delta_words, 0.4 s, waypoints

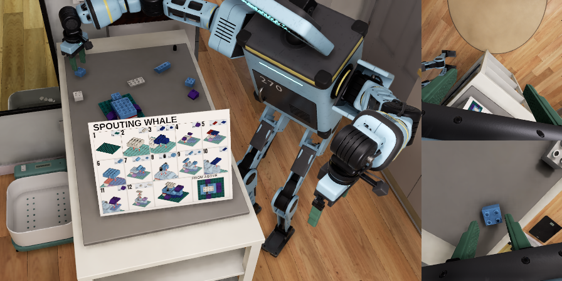R -445 1230 1487, 1 100 2, -43 2 -90, 43. L 330 915 637, 0 100 0, -70 0 -71, 110. Base. Camera 1296, 4 74 67, 100 -6 0

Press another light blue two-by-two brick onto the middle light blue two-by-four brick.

R left 1 down 23 L right 0
